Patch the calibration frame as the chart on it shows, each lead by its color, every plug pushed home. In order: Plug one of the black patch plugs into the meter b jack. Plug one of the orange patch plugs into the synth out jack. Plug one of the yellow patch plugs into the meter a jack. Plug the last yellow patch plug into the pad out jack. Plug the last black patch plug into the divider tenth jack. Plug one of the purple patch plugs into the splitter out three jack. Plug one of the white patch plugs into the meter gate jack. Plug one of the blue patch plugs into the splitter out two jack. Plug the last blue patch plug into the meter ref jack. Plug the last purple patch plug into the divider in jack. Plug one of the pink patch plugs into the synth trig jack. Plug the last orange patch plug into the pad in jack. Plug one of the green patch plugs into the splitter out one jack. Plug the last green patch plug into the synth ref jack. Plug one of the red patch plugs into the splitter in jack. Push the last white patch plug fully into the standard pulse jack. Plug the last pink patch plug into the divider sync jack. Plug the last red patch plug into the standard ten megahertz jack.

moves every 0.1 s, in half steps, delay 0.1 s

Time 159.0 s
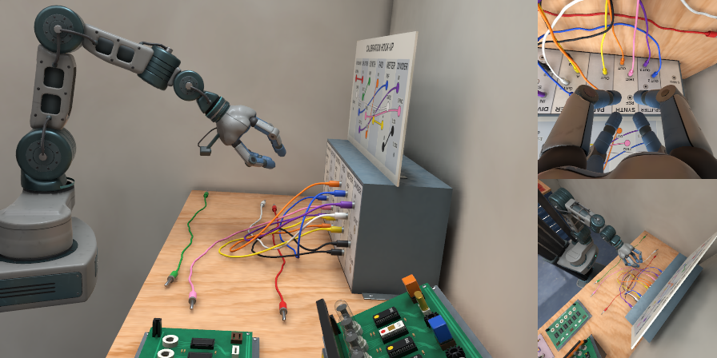C513 R505560560578561516528444578033t500474657i527500658m500526657r474500658e389494533

R427516580498456506500
R433520582498454506500
R439522582499452504500
R446524582499452504500
R450528581499452504500
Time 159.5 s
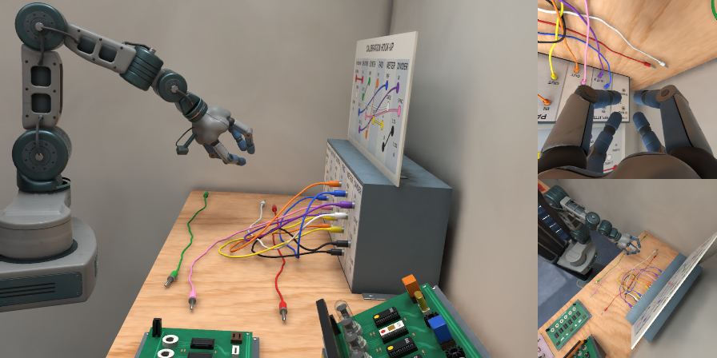C513 R485564581563565543498446584033t500474657i527500658m500526657r474500658e382494531

R451530583499452502500
R456534583502452501500
R460536584502452501500e554512521
R464538585501454502500e561520525
R461542586500454500500
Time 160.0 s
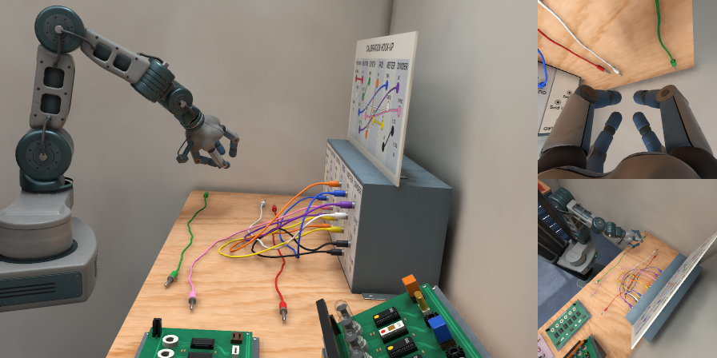C513 R472572604539565565464447576033t500474657i527500658m500526657r474500658e391495534

R465546588500454500500
R468552591500454500500
R469556589502458501500
R472558584502466501500
R478558571502478501500
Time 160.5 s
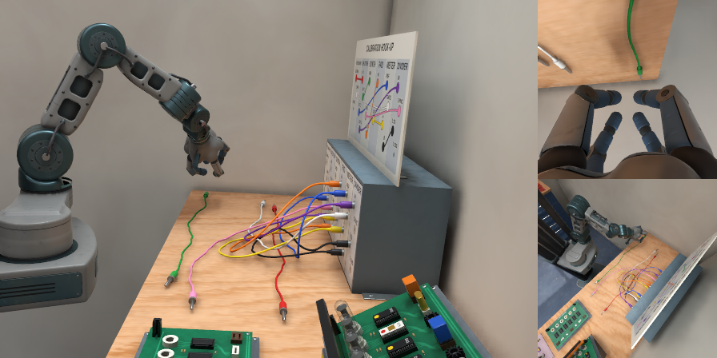C513 R462585627510566575436447556033t500474657i527500658m500526657r474500658e410502544

R482556557500488500500
R491550537
R495540522
R500524508
hold
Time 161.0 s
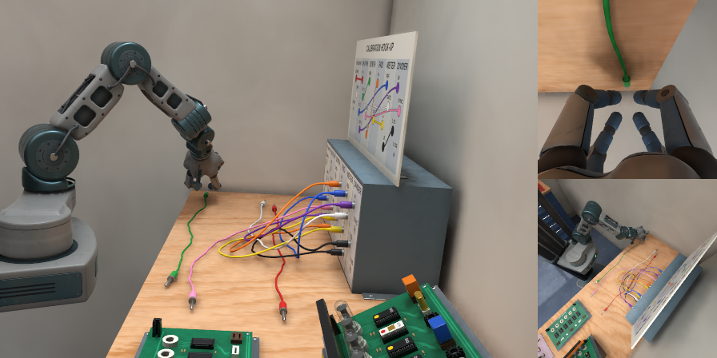C513 R457598640502566575431446548033t500474657i527500658m500526657r474500658e419510554

hold
hold
R502518507502496501500
R502536513502492499500
R504540514e522534517
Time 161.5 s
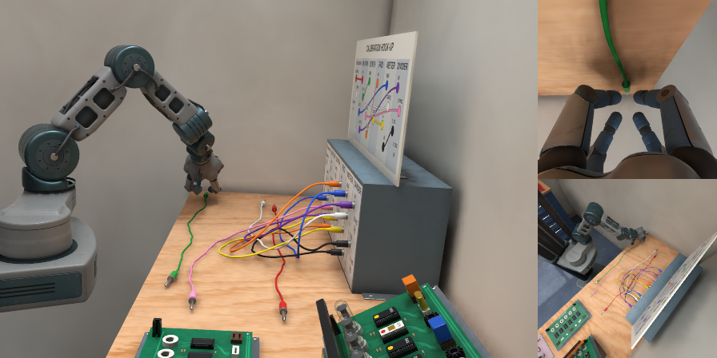C513 R457602641500565576430446547033t500474657i527500658m500526657r474500658e421512555

R501528509
R497514503500498500500
hold
hold
R499506502t500498501i503500501
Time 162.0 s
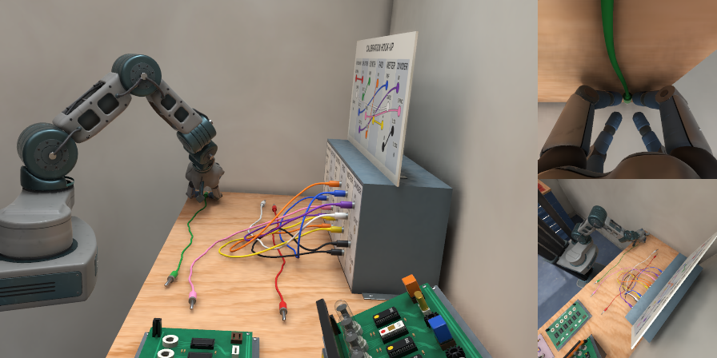C513 R458606643499565576428446545032t500475657i524500657m500526657r474500658e424516557

Rt500497501
Rt500503501i497500501m500495500r506500500
hold
Rt500503501i497500501m500495500r506500500
Rt500498501i502500501m500495500r505500500
Rt500503499i495500498m500495498r506500497
Rt500509495i485500492m500486492r515500491
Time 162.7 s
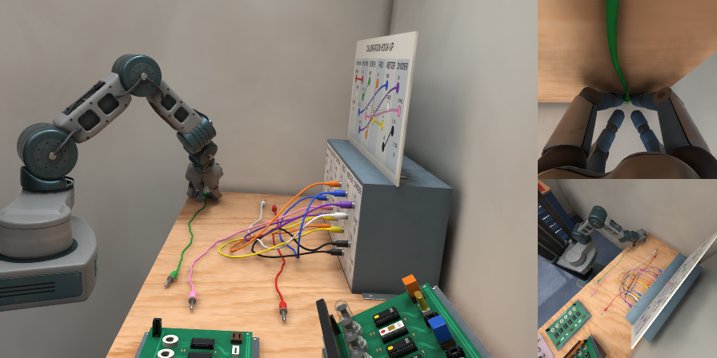C513 R458606643499565576428446545022t500479657i521500657m500521658r480500658e424517557

Rt500516492i476500487m500478487r522500486
Rt500513493i479500488m500484490r516500490
Rt500507497i488500494m500497498r503500498
Rt500505498i492500496m500499500r500500501
Rm500499500
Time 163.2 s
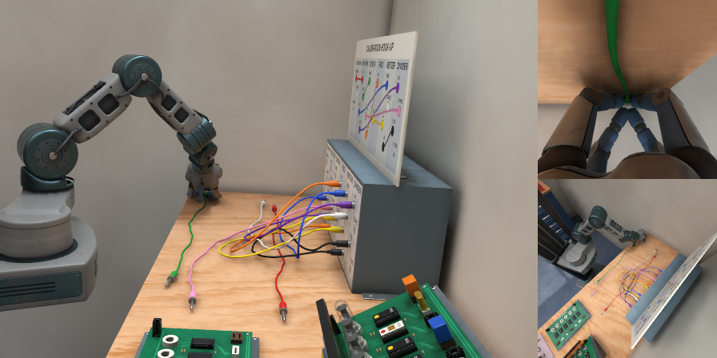C513 R457607643499565576429446545010t500481656i518500656m500511652r491500652e424517558

Rr501500500
Rr502500499
hold
R501496498t500506497i489500495m500497498r503500498
R501492498
R500482500
R501470498
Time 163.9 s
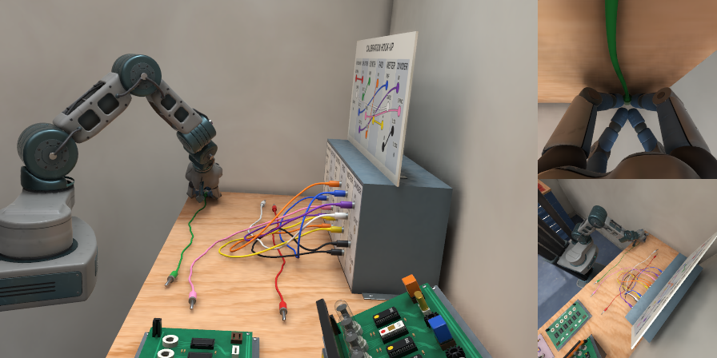C513 R457606643499565576429446545012t500481656i519500656m500512653r490500653e424516557

R505456491500502500500
R511448478500506500500
R524446461498516499500
R539450449498530501500
R547456441498540501500
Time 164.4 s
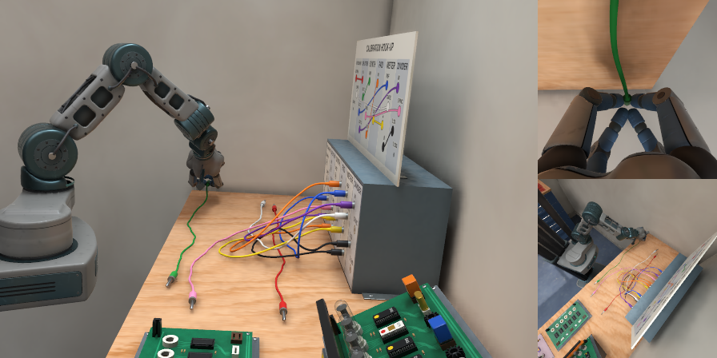C513 R460595639503565576431447549012t500481656i519500656m500512653r490500653e419510552

R552464441500546500500t500508496i487500493m500494497r505500497
R553470443500548500500t500510495i484500491m500491495r508500495
R553474443498548499500t500512494i481500489m500489493r511500493
R554478446498548499500t500514493i479500488m500487492r513500492
R556480448500548500500t500515492i477500486m500485490r515500490
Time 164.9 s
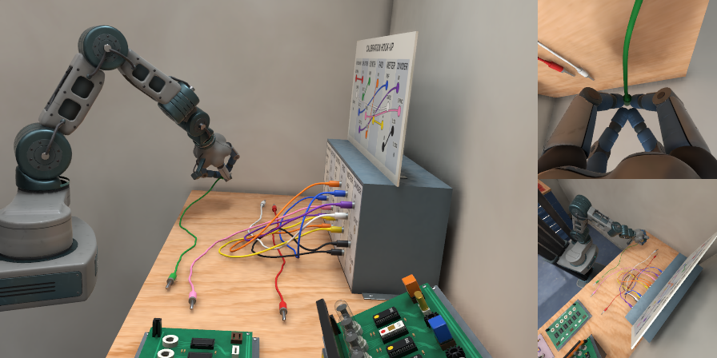C513 R474586624532566568456447572011t500481656i518500655m500511652r491500652e407502545

R556482448499550502500t500516491i475500485m500484489
R558482447498550499500r515500490
R558482449498548499500m500484490
R559484449500548500500e493506508
R564486447500550500500e504514516
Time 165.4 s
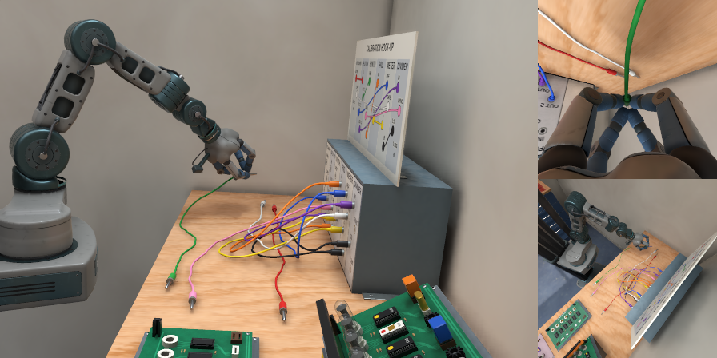C513 R490581609557567548491447584010t500481655i517500655m500510652r492500651e401500544

R566486447498550499500
R571488446498548499500
R578490444500548500500
R585492442500546500500t500514493i479500488m500487492r512500492
R589494442498542499500t500512494i482500490m500490494r509500494
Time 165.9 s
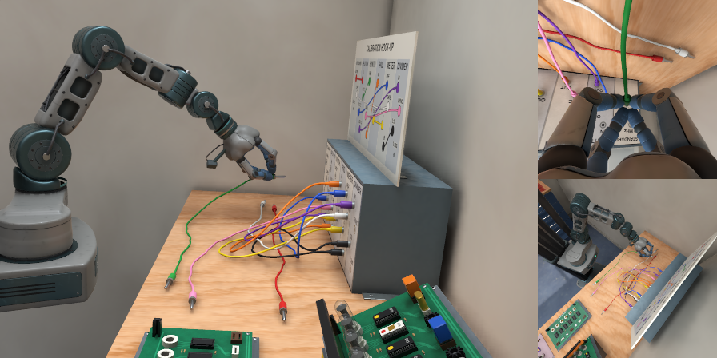C513 R509577594572567519529447580010t500481655i517500655m500510652r492500651e406503549

R584498450498528499500t500510495i484500492m500492496r507500496
R577502461500516500500t500508497i487500494m500495498r504500498
R563504473t500506497i490500495m500497498r502500499
R548506486t500506497i490500495m500498498r501500499
R525504495
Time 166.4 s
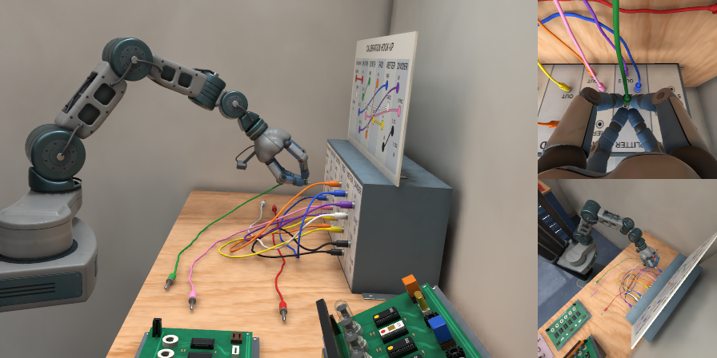C513 R530577582574567502546447571012t500480656i518500656m500512653r491500652e421508552

Rm500497499
R500498500
hold
hold
R508502500500498500500
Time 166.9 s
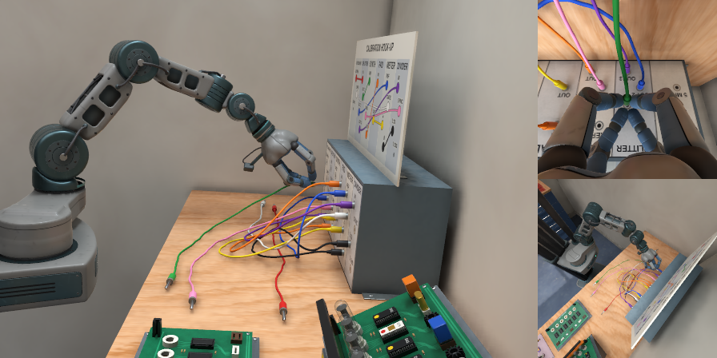C513 R533578581574567502546447571013t500480656i518500656m500512653r490500652e424509552

R515502500499494502500
R518502501
R518500501
R516500501
R515500500
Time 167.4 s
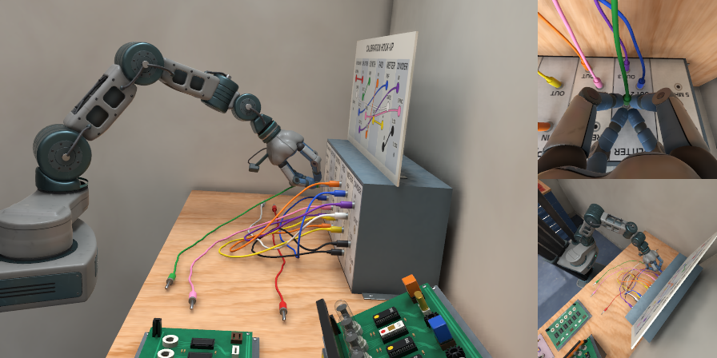C513 R537578582574568504544448573013t500480656i518500656m500512653r490500652e427510552

R511500499
hold
hold
hold
hold
R502498501t500511495i485500492m500491495r508500496
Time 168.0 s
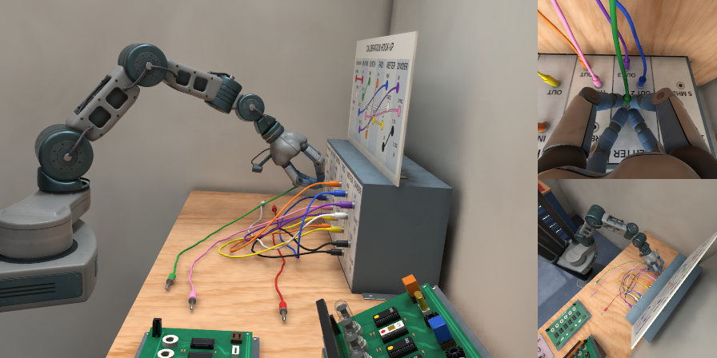C513 R538578581574568504544448573013t500480656i518500656m500512653r490500652e429510552

R506498500t500512494i482500490m500489493r510500494
R511500499501500498500t500513494r510500494
R515500500502500494500
R519500500501500490500t500514493i480500489m500488493r511500493
R519500500500500487500t500517491i476500485m500483489r516500490
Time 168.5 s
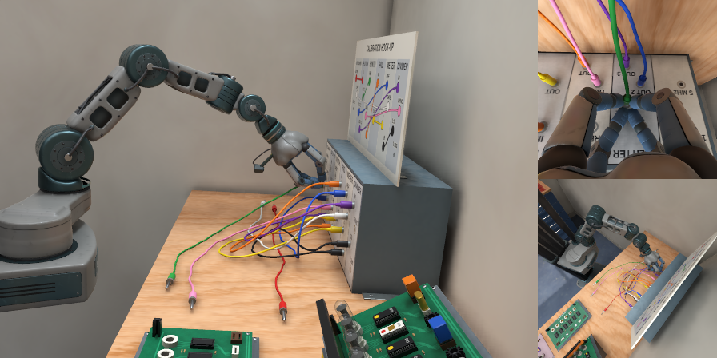C513 R540578582574567504544447573011t500481656i517500655m500511652r492500652e429511553

R521500500500500485500t500520489i472500482m500479486r519500487
R525498499502500486500t500523487i469500478m500476482r523500483e505516504
R527498500502500488500t500525485i466500475m500473479r526500480
R525498499501500490500t500528482i463500471m500470475r528500476
hold
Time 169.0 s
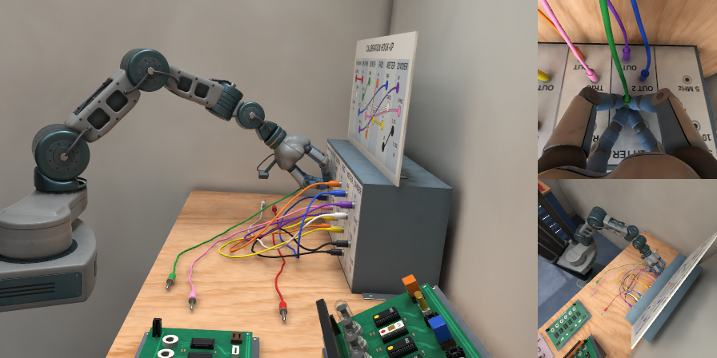C513 R543578582580560504538443573010t500481656i515500654m500510652r494500651e430513554

hold
R513498500t500527483i465500472m500470476r527500477
R506498500t500520488i474500482m500479485r518500486
R502498499t500505497i494500496m500499498r497500500
R498496499t500494502i510500503m500514505r482500506
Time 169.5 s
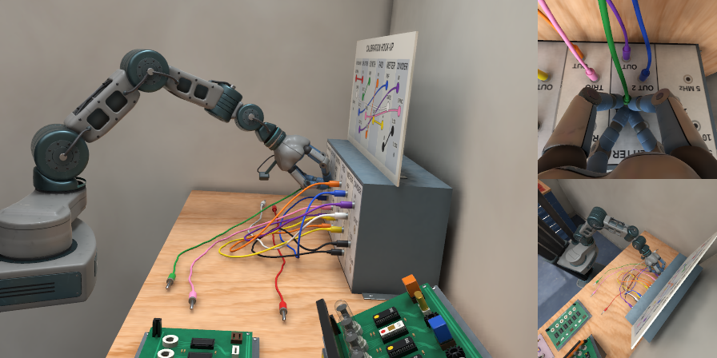C513 R543578582581558504537442573010t500481655i514500654m500510652r494500651e430513554

R486492498t500493502i512500503m500515505r481500506
R470486497t500493502i512500503m500515505r485500505
R452482494t500496501i508500502m500512504r488500504
R436478489t500499500i502500501m500504501r496500501
R420474482499502502500t500501500
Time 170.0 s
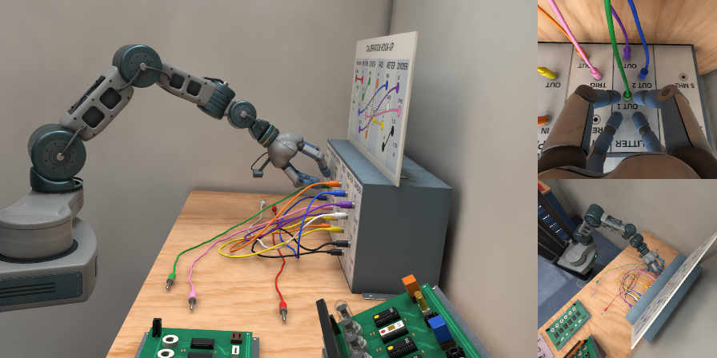C513 R538576581582557504537441572034t500472658i527500657m500526657r474500657e424510552

R408472474499506504500i498500500m500499500
R401476461501514504500
R398480450500520506500
R402486439500530506500
R406492431500538506500
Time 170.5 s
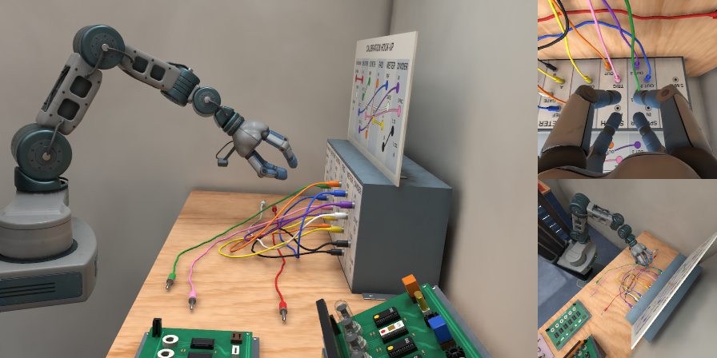C513 R514569573581559498544442569034t500473658i526500657m500527658r473500657e403501546

R413500427500544506500
R421504423500546506500
R429508424500548506500e478506504
R437510424500550506500e489512509
R443514426501550504500e499508510
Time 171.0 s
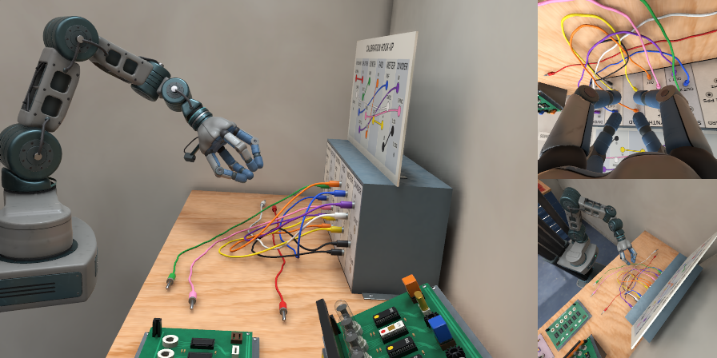C513 R492569553572563471568444547034t500473658i526500657m500527658r473500657e391499543

R449516426501550502500
R456518426501550502500
R456522426499550502500
R458524426499550502500
R462524426499550502500
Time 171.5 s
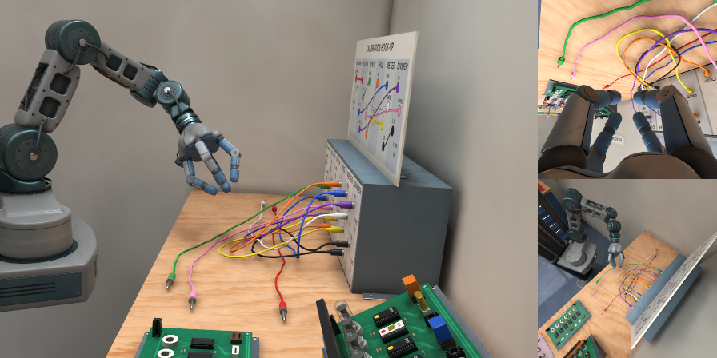C513 R478573533552565445583446513034t500473658i526500657m500527658r473500657e392500545

R465528422499550502500
R465530422499548502500
R468534421500548500500
R469538417500546500500
R470546413500544500500
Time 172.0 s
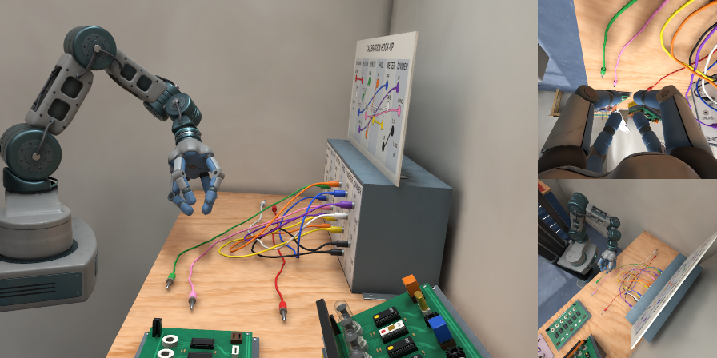C513 R467581512523565428581446477034t500473658i526500657m500527658r473500657e402503546

R471550416500540500500e549522484
R475552425500530500500e542520479
R481552440502518501500e530520478
R487548460e519512485
R494540479e517516493
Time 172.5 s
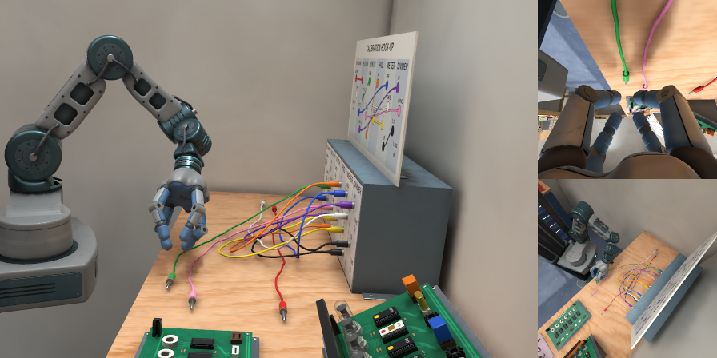C513 R460594492499566424570446453034t500473658i526500657m500527658r473500657e413508542

R499524491e509510497
hold
R498500499500500500500
hold
hold
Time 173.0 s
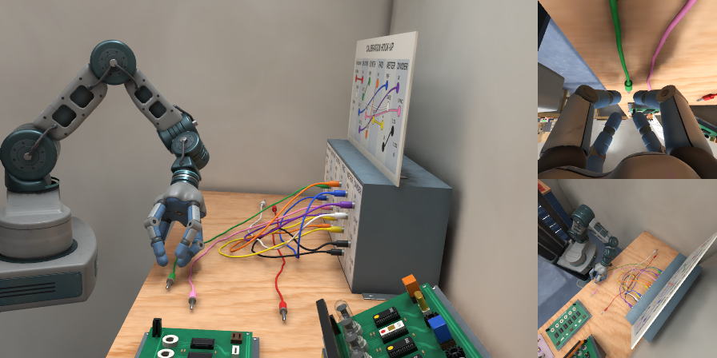C513 R459600489499566425570446452034t500473658i526500657m500527658r473500657e415510541

R502518492500496500500
R505534485
R503536484499496502500
R502526488
R500514494
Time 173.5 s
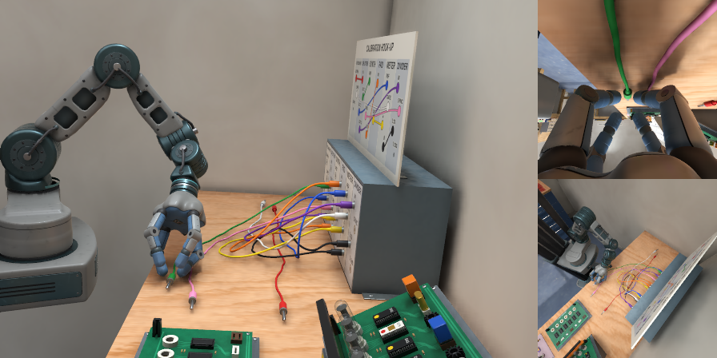C513 R460605487500565424571447454034t500473658i526500657m500527658r473500657e418512541

hold
hold
Ri502500501
Rt500497501i503500501
Rt500503501i497500501m500495500r504500500
Rt500504501
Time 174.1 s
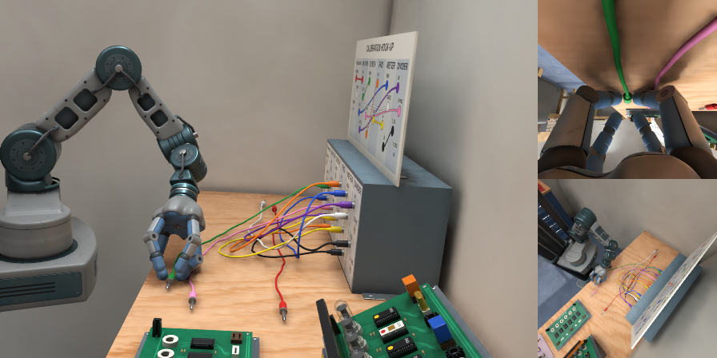C513 R460606486500565424571447454032t500475657i525500657m500527658r473500657e419512540

Rt500504500i496500500m500495500r504500500
Rt500501500i501500500m500495500r504500500
Ri501500500m500496500r504500500
Rt500499500r504500500
Rt500506497i491500496m500491495r508500496
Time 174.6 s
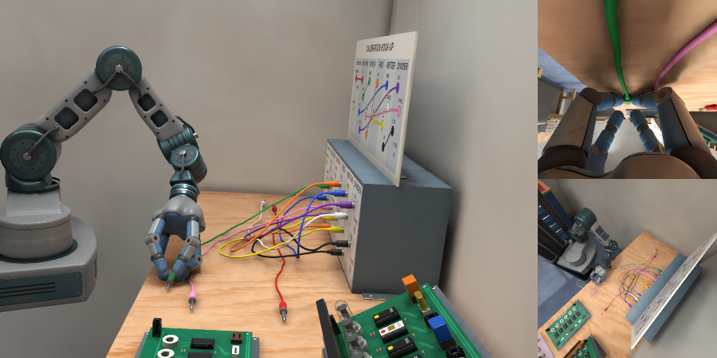C513 R460607486500565424571447454021t500479658i522500657m500519658r479500657e419512540

Rt500513494i481500491m500482490r516500491
Rt500518490i474500485m500477485r522500486
Rt500511494i483500491m500490494r510500494
Rt500506498i491500496m500500501r501500500
hold
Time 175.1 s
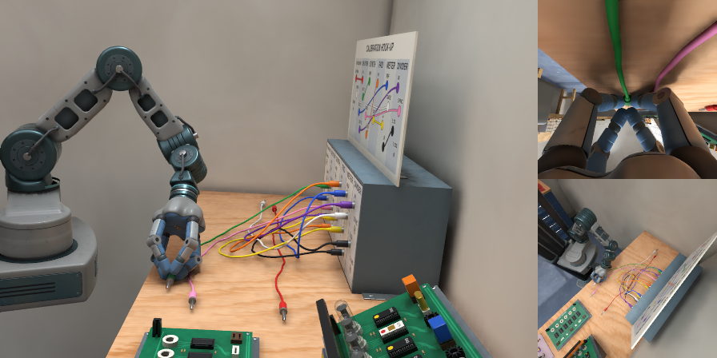C513 R460607486500565424571447454006t500482656i518500656m500508652r489500652e419513540

Rm500499500
Rr502500499
R500498500t500507497i489500495m500497498r503500498
R500494500
R500486500
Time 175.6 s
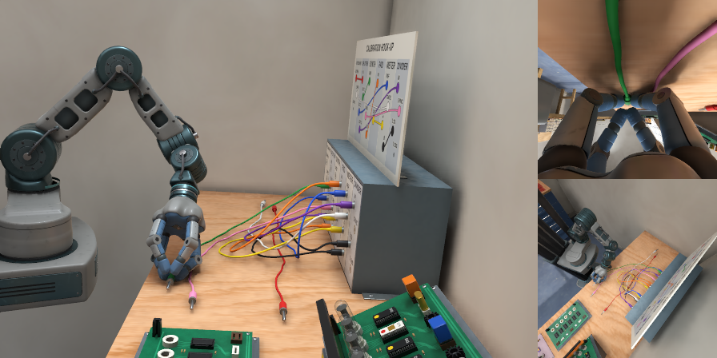C513 R460607486500565424571447454009t500482657i519500656m500510653r488500653e419512540

R500478500t500507496
R501466504
R503454511
R511446526500494500500
R524442545500484500500
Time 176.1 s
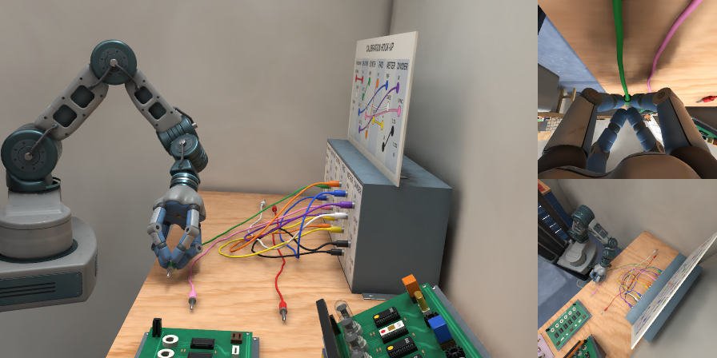C513 R460599487501566425571447454008t500482656i519500656m500509653r488500653e415509540

R536440559500474500500
R546442568502464501500t500508496i487500493m500496497r505500497
R551448572502456501500t500510496i484500492m500493496r508500496
R552452570500454500500t500512494i481500490m500490494r510500494
R550458568500454500500t500507497i489500495m500498499r503500499
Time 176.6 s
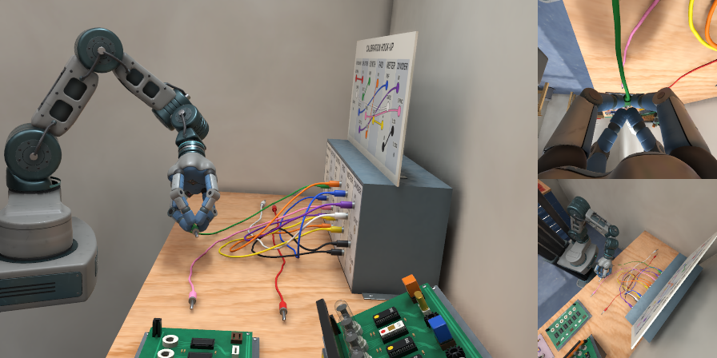C513 R470584503520567428581447474008t500482656i519500656m500509652r488500653e405503543

R551462566500454500500r502500499
R551464566500454500500
R552466564502454501500
R554468563502454501500e474496488
R554470563501454498500t500508496i487500493m500496497r505500497
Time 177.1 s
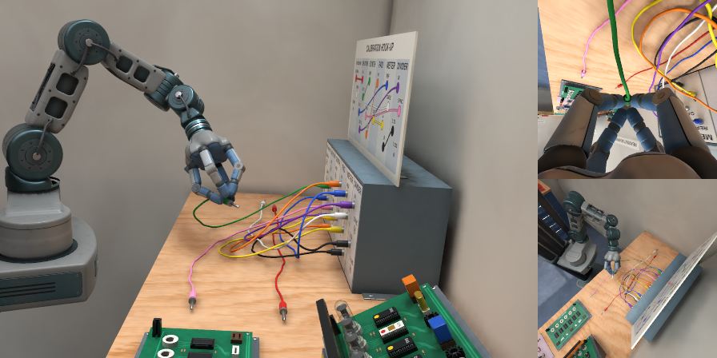C513 R484574521547567443585448509008t500482656i519500656m500509653r488500653e398500543

R553472564501452498500
R557474566500454500500t500510495i484500492m500493496r507500496
R560476564500454500500t500512494i481500490m500491494r510500494
R564478565502452501500t500513493i479500488m500488493r512500493
R566480566502452501500t500515492i476500486m500486491r514500491
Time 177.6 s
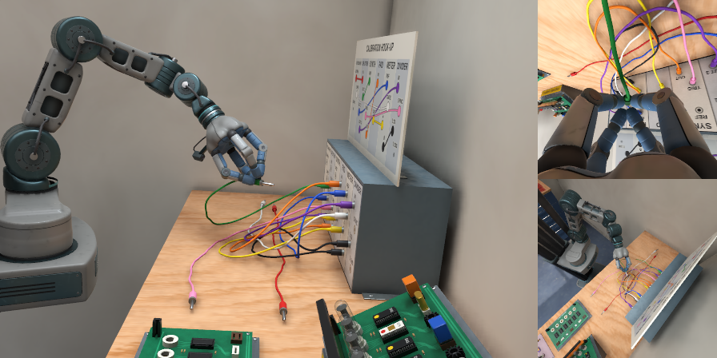C513 R500567539566567466574448543007t500482656i519500656m500509652r489500652e396499540

R573480568502454499500t500517491i474500484m500484490r517500489
R576486572502456499500
R579492570500460500500
R577502561500470500500
R570512553502484501500
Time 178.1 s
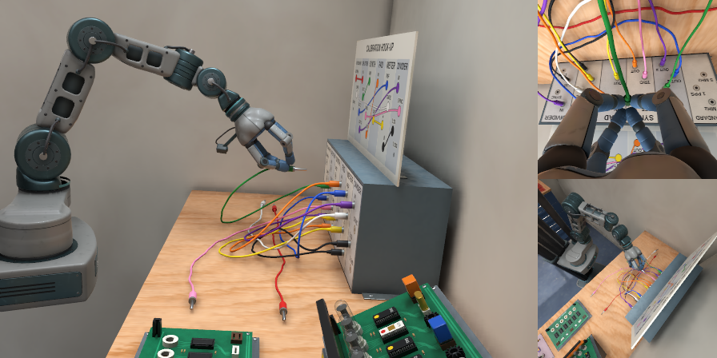C513 R518563558574567495552448568005t500483656i518500656m500507651r489500652e405499541

R558520537502492501500
R546524520
R529520509
R511510504t500514493i477500487m500488493r513500492
R502504501t500508496i486500493m500496498r505500497
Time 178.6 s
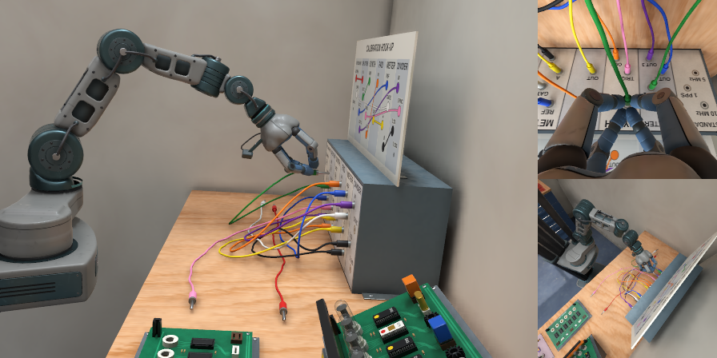C513 R532567567574567501546448572005t500483656i518500656m500507651r489500652e418504545

Rt500506498i489500495m500499500r502500500
Rt500506497i489500495m500499499r502500499
hold
hold
hold
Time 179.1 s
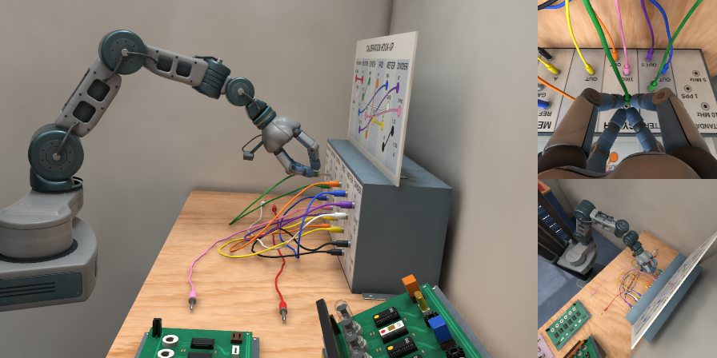C513 R533567567574567501546448572008t500482656i519500656m500509653r488500653e419504545

R507500496501502498500
R514500494501504498500
R518500497
R517500499
R517500499e514510502
